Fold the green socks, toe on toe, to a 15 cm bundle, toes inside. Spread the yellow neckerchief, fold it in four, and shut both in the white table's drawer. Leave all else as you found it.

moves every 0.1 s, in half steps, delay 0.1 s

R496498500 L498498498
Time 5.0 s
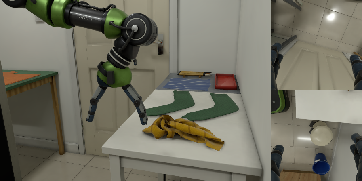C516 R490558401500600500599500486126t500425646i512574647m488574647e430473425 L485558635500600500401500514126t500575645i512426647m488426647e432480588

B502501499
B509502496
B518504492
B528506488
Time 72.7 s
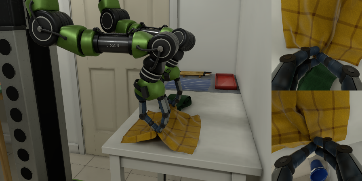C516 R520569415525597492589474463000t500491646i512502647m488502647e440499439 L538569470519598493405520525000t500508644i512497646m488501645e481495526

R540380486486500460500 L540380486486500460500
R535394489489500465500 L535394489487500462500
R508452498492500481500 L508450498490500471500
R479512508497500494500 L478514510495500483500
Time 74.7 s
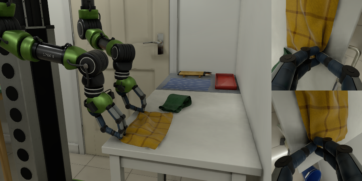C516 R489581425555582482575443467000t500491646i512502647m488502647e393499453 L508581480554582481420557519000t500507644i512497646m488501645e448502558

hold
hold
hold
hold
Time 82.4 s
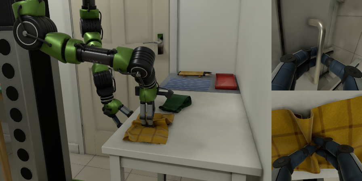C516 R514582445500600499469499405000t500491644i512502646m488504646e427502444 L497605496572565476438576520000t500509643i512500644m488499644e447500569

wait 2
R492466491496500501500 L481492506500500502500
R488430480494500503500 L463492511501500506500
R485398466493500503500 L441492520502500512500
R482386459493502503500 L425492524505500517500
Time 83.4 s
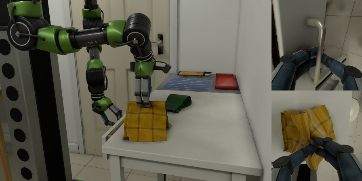C516 R510558435497600491469491405000t500491644i512502646m488503645e422502445 L481605502563574478429567523000t500509643i512500644m488500644e449499576

R484438456481500508500 L410492529509500525500
R497490496477500508500 L412492527509500525500i500511494m500509496
R513542544475500509500 L415492526507500525500
R523572577475500509500 L417492526507500525500
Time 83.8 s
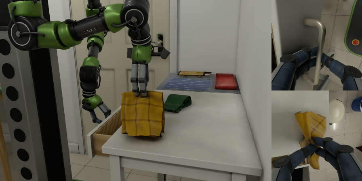C516 R507549428493598480469479407000t500491644i512502646m488503645e423502445 L467605506553583483421556526000t500509643i512500644m488500644e454498580

R529584598477500508500 L419492526507500525500i500512493
R533586608479500506500 L419492526509500525500
R533584608481500506500 L419492526509500525500t500480489
R532582606480500504500 L423492525509500525500
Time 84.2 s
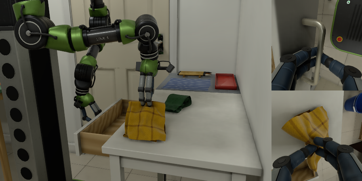C516 R513562443488594467471465411000t500491644i512502646m488503645e426502446 L454606511541590486414543528000t500508643i512500644m488500644e458497582

R531574600482500503500 L442492517506500519500t500481490
R528566594484500503500 Li500513493m500510495
R527556587484500503500
R521548577487500505500
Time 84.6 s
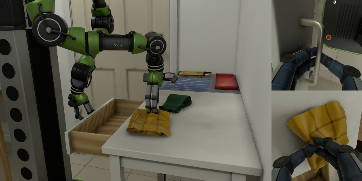C516 R518575459485589457472454416000t500491644i512502646m488503645e437500450 L445606514533594489411535529000t500507643i512500644m488499644e462497582

R514532552
R505516528 Lt500481489i500515492
L496490499
hold
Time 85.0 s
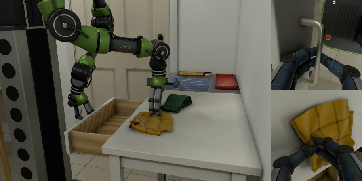C516 R520580468483586452473449418000t500491644i512502646m488503645e446497455 L445606514532594489411534529000t500507643i512500644m488500644e462497582

R498498498
hold
hold
hold
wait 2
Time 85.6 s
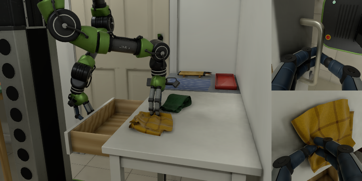C516 R521580468484587453473450418000t500491644i512502646m488503645e446498455 L445606514532594489411534529000t500507643i512500644m488500644e462497582

hold
Rt500520489i500483491m500486492
Rt500509495i500495496m500496497
Rt500494500i500511500m500511500
Rt500486501i500519500m500518501
Rt500483502i500520501m500520501
Rt500488502i500514501m500513501
Rt500496501i500506501m500505501
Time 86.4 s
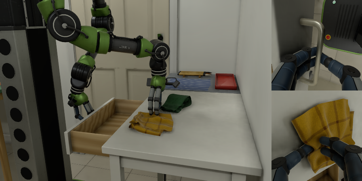C516 R521580468484587453473450418019t500481645i512517646m488517646e446498455 L445606514532594489411534529000t500507643i512500644m488500644e462497582

Ri500501500
R499494506
R504482520
R507470527506500497500
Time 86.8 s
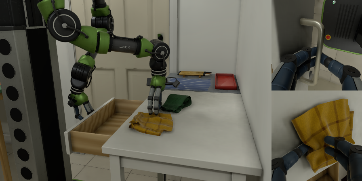C516 R521580468484587453473450418028t500477646i512522646m488522647e446498455 L445606514532594489411534529000t500507643i512500644m488500644e462497582

R505462515521500492500
R497462496538500487500
R490462478550500482500
R486464468555500481500
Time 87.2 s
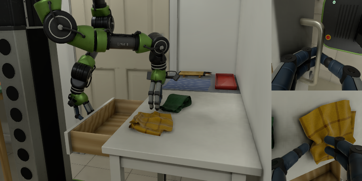C516 R522574471488593464471462412028t500477646i512522646m488522647e443499454 L445606514532594489411534529000t500507643i512500644m488500644e462497581

R485464462557500481500
R488470468552500482500
R492478477534500487500
hold
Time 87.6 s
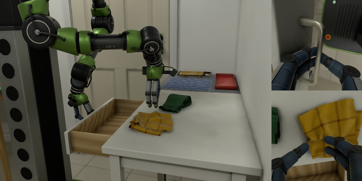C516 R520569466498600494468494405028t500477646i512522646m488522647e431501447 L445606514532594489411534529000t500507643i512500644m488500644e462497582

R497496496
hold
Li500516491m500510495
R498502500t500498500i500502500m500502500
R505528507
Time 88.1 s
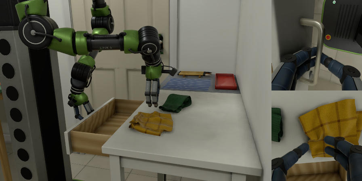C516 R520568465499600498468498405028t500477646i512522646m488522647e429502446 L445606514532594489411534529000t500507643i512500644m488500644e462497582

R513562516
R514580518
R509578513
R503554506
